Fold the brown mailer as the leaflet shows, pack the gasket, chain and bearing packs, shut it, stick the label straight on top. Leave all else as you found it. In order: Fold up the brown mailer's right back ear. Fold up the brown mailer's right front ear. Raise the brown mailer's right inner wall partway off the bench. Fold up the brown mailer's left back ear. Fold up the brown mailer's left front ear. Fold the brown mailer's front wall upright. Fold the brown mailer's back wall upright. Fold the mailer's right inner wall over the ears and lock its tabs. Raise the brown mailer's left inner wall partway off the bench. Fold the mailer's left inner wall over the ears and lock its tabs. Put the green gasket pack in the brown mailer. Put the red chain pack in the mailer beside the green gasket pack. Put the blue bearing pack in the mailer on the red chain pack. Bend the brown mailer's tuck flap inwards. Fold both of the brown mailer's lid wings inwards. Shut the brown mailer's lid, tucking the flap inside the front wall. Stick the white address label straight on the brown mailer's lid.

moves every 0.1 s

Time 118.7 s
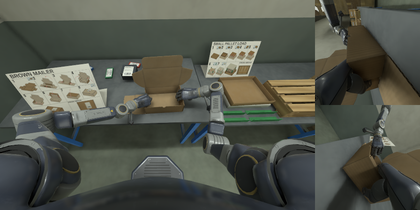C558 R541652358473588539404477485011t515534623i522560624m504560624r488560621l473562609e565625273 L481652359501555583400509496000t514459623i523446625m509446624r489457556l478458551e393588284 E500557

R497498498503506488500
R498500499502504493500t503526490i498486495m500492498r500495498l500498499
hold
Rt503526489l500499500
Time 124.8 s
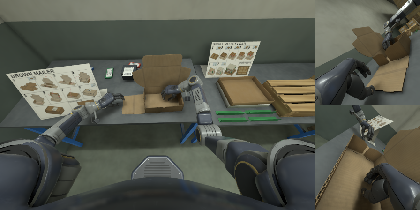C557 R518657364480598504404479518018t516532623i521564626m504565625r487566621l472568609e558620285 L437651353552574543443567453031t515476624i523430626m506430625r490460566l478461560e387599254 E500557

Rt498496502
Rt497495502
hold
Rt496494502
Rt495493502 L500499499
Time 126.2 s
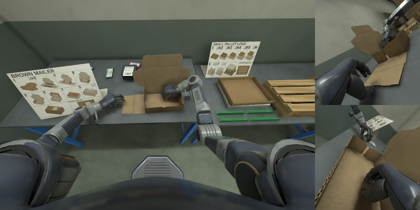C557 R518657364480598504404480518019t516531625i521564626m504565625r487566621l472568609e559620285 L437655354552574543443567453031t515476624i523430626m506430625r490460566l478461560e388601255 E500557

Rt493490501 L507501502
Rt493489501 L509500500
L511500500
Rt493489501 L511500500
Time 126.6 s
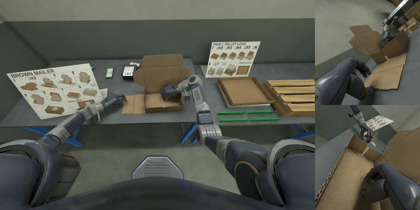C557 R518657364480598504404480518020t516530625i521564626m504565625r487566621l472568609e559620285 L440655354551574543443567453031t514476624i523430626m506430625r490460566l478461560e389601255 E500557

L511497500498500502500
Rt493489501 L511492501496500505500t503499500
L512486502493500507500t505497500
L514481502491501509500t507494500
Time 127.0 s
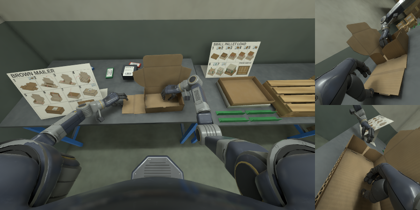C557 R518657363480598504404480518021t515529625i521564626m504565625r487566621l472568609e559620285 L443652355545580539438560449037t510482624i523430626m506430625r490460566l478461560e385595257 E500557

L518480502490501511500t508492500
L522481503490501511500t509491500
L525482504489500511500t511489500
L527484504489500511500t512487499
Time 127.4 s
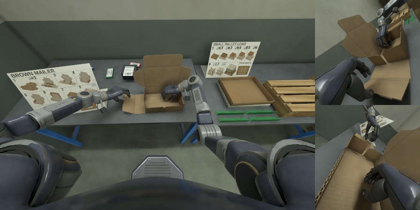C557 R518657364481598504404480518021t515529625i521564626m504565625r487566621l472568609e559620285 L448644356529592526429539441038t509483625i523430626m506430625r490460566l478461560e380572271 E500557

L517487503493500507500t513486499
L498492500499500499500t513486498
Rt492489501 L482500498505500492500t510490498
L475509496508500489500
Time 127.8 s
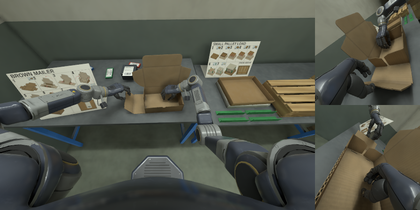C558 R518657363480598504404480518019t516531624i521564626m504565625r487566621l472568609e558620285 L447640356528593524428536441025t520470624i523430626m506430625r490460566l478461560e379566272 E500557

Rt491487501 L477517496508500489500t503498500
Rt492487501 L481523497508500491500t500501500
L487526498507500493500t498503501
L493528499505500494500t494506501
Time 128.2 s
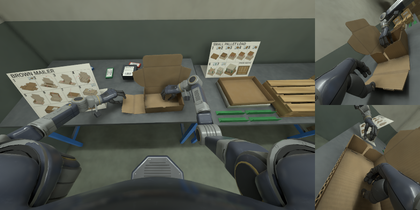C557 R518657363480598504404480518020t515529624i521564626m504565625r487566621l472568609e559620285 L439649355541585534435553446025t522470623i523430626m506430625r490460566l478461560e381588259 E500557

L497522500503500495500t494506501
Rt492487501 L500511500t495505500
hold
hold
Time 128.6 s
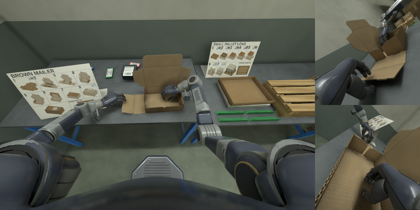C557 R518657363480598504404480518021t515529623i521564626m504565625r487566621l472568609e559620285 L438655355545582537437558448031t515476624i523430626m506430625r490460566l478461560e385594258 E500557

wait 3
Rt493488502 L502500501
Rt493489502
hold
hold
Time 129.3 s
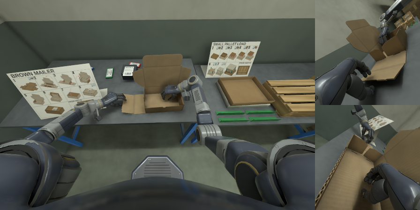C557 R518657363480598504404480518020t515529624i521564626m504565625r487566621l472568609e559620285 L439654355544582537437558448031t515476624i523430626m506430625r490460566l478461560e385594258 E500557

L510501501502500499500
L520501501503499497500t500501500i500499500m500499500
L520492501504499495500
L517481501504500495500t500503500i500497500m500497500
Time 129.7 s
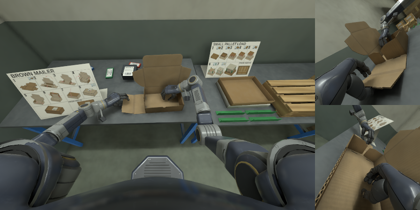C557 R518657363480598504404480518020t515530624i521564626m504565625r487566621l472568609e559620285 L445653355548578540440562450033t515477624i523429626m506429625r490460566l478461560e387598257 E500557

L521472502
L527466504499500501500t500504501i500496500m500496500
L534465505496500505500t500504501
Rt493489502 L540467506494500508500t501504500i500496500m500497500
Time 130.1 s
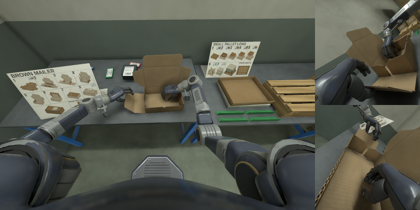C557 R518657363480598504404480518020t515529624i521564626m504565625r487566621l472568609e559620285 L456639357547579540439561449044t514484625i524425626m506425625r490460566l478461560e383590261 E500557

L546473507492500509500m500497500
L549479508492500509500t503501500i500497500m500496500
L548486508493500509500t503500500i500498500
L545493507493500508500t504500500i500497500m500498500
